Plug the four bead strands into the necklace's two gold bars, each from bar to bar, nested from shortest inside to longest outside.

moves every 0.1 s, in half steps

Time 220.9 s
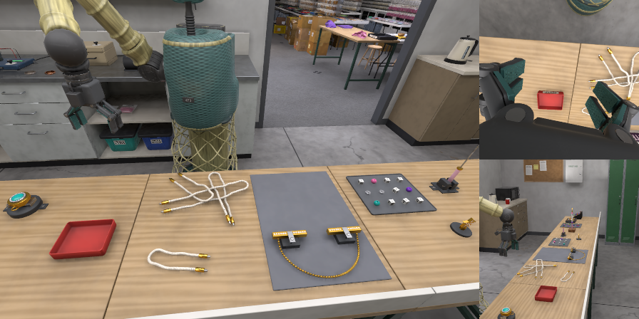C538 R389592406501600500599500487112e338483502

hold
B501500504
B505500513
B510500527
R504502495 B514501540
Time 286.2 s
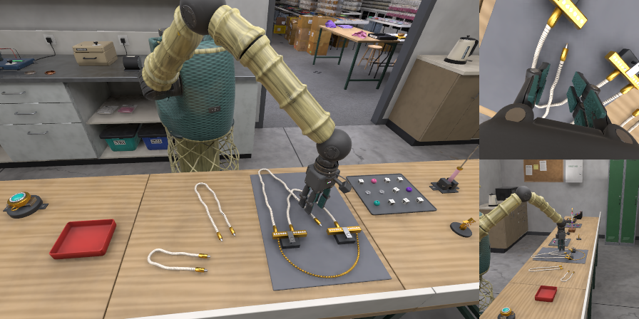C538 R562641376498600501412499453044e475513420

hold
hold
hold
hold
R497508500506500502480
R497518500509498504500
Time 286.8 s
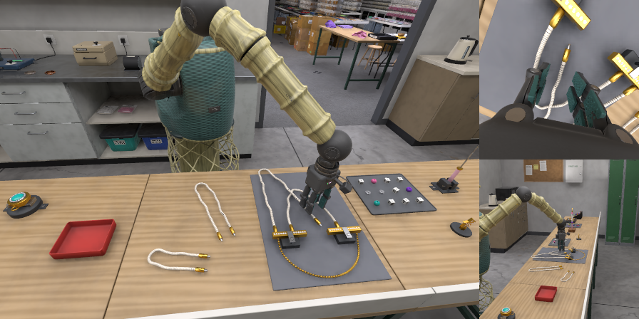C538 R562641376498600503412500453041e475514419

R497530498508498503500
R498534499
R500532500
R502526501
R500516500
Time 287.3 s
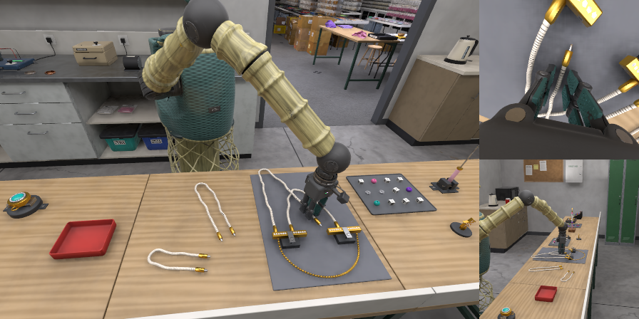C538 R562650376496600506412500453024e477520415

hold
R500500500500500500476
hold
hold
hold
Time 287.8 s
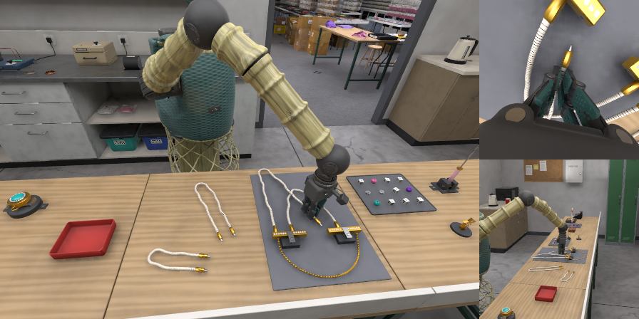C538 R562650376496600507412500453007e477521415

hold
hold
R500482500
R502462501
R510452503497504500500
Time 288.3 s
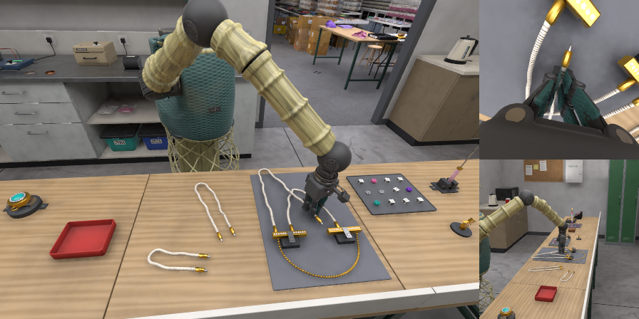C538 R562647376497600506412500453007e476519416

R525454504497510500500
R551470506496520499500
R574490511494530498500
R592500515492536497500
R596500516490538497500e563538530
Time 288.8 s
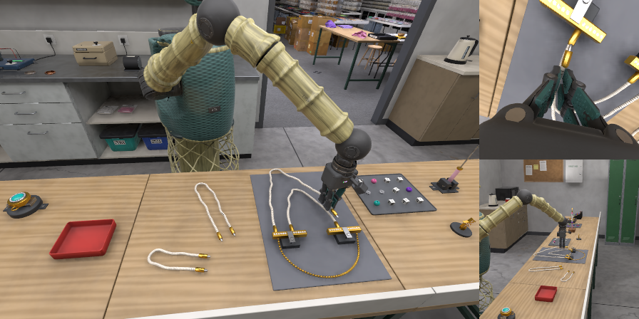C538 R577640378498600503404499473007e486520424

R580506511491532496500e543542510
R556516505494524498500e526542495
R530528497497514498500e510540477
R512536491e500538467
R502528484
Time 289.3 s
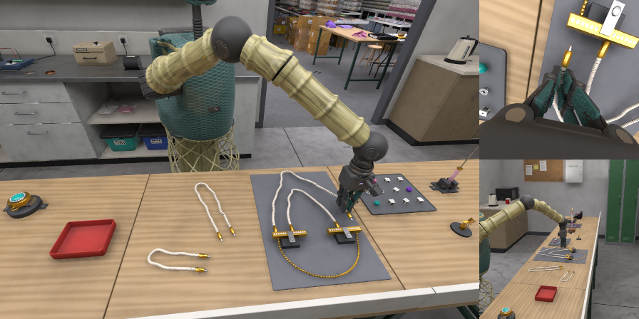C538 R590646379499600498400499491007e493532421

R500510480
R501502488
hold
hold
hold
hold
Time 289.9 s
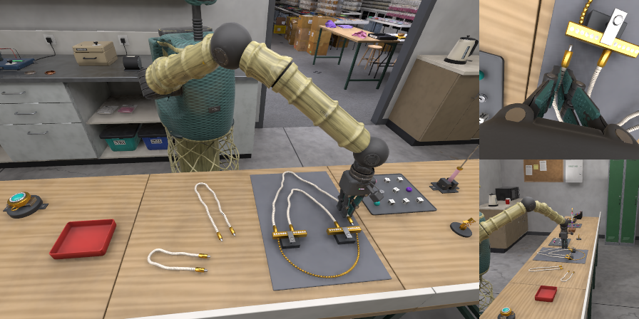C538 R591647376500600498400500491007e493534420

R499498494497498500500
R500498490496498499500
R500498487
R501500486
R501500483
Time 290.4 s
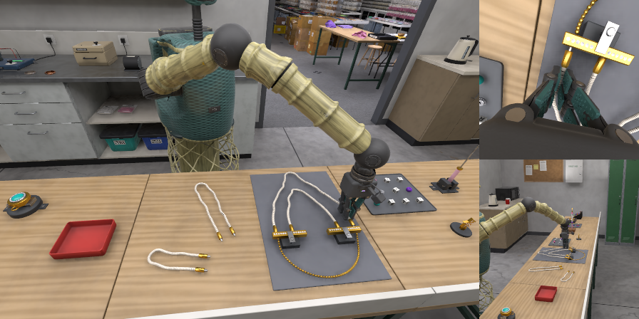C538 R591647373500600496401500490007e493535419

R502500481
R503500477
R503500472
R502500471
R502500474
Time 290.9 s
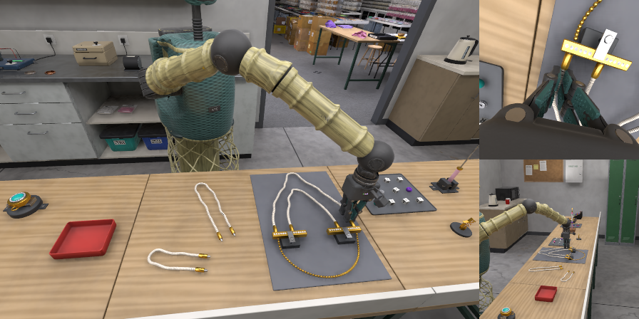C538 R591647371499600498401499490007e493538417

R499500484
R498500496
R498500503
R498500506
R499500504497500500500
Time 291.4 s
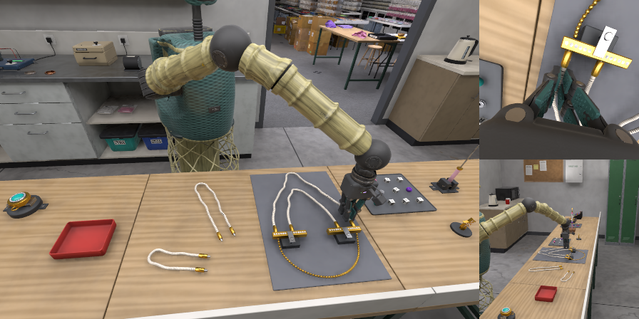C538 R591647372500600496401500490007e492535418

hold
hold
hold
R499498502500500500510
R499498502500500500508
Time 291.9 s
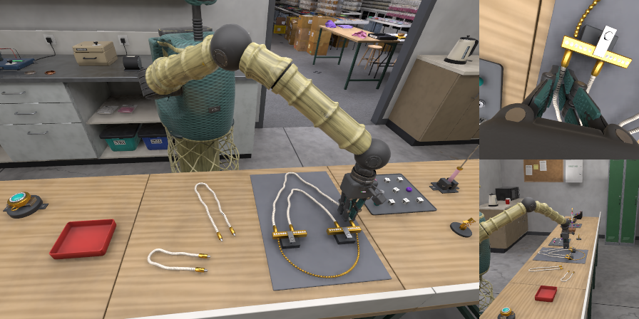C538 R591647372500600495401500489017e493535419

hold
R500494500
R500478500
R494460501
R476456499502498501500
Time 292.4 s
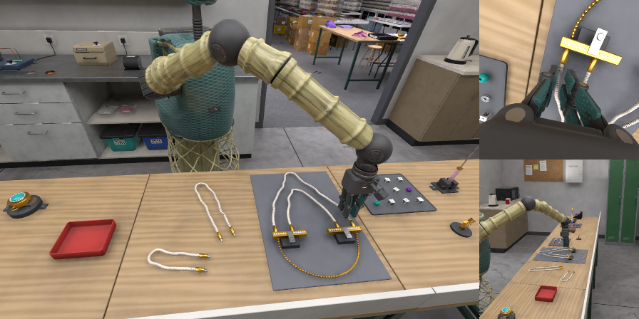C538 R590641372500600495401500489015e491532420

R451464498502494501508
R421480495502492501500
R395490496503488500512
R381494495503486500500
R375496493504486501505
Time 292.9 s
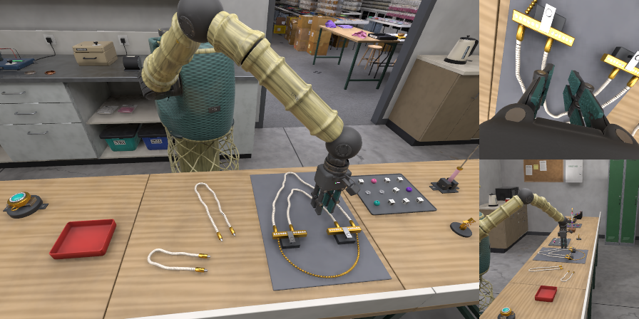C538 R565637371501600497402500479032e474517415

R374498494503488502500
R374498494503488502506
R374496494503486502500
R375496493503486502505
R375498493503486502500
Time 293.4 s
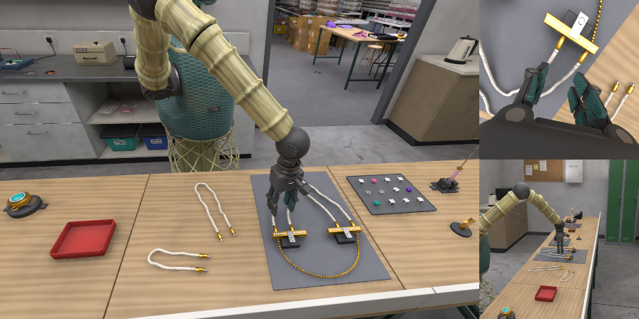C538 R531637369500600499405500468046e448504410

R376498494503486502506
R376498494503486502500
R376500494503488502503
R389508494503490502500e418488495
R406516494503492502500
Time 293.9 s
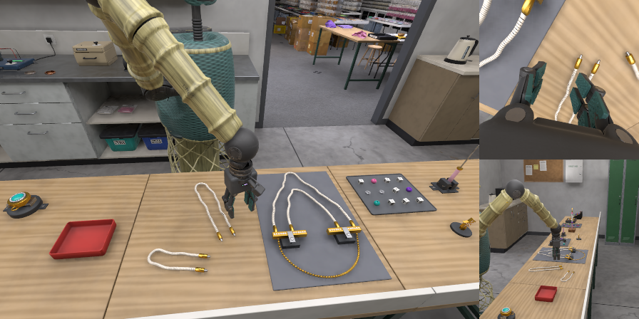C538 R499638368500600501410501457056e421499407

R435524496502494504500
R464524498
R486516499
hold
hold
